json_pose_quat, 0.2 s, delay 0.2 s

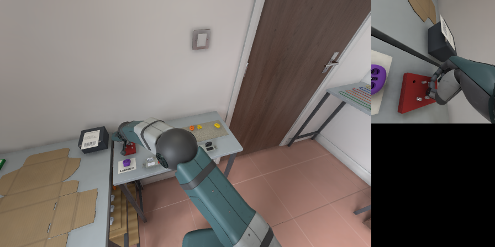R 510 577 17, 33 -8 -94, 23 97 0, 0, tips 18 36 107, 19 53 108, 6 44 74. Base. Head 7 44. Camera 22 183 683, 71 9 -69, 12 -99 0
{"arm": {"position": [0.510, 0.577, 0.017], "rotation": [0.172, 0.113, 0.978, -0.021], "gripper": 0.000, "thumb": [0.018, 0.036, 0.107], "index": [0.019, 0.053, 0.108], "middle": [0.006, 0.044, 0.074]}, "base": [0.000, 0.000, 0.000], "head": [0.124, 0.767]}

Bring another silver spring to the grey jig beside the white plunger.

{"arm": {"position": [0.509, 0.573, 0.032], "rotation": [0.172, 0.114, 0.978, -0.021], "thumb": [0.018, 0.039, 0.105], "index": [0.019, 0.050, 0.107], "middle": [0.006, 0.044, 0.069]}}
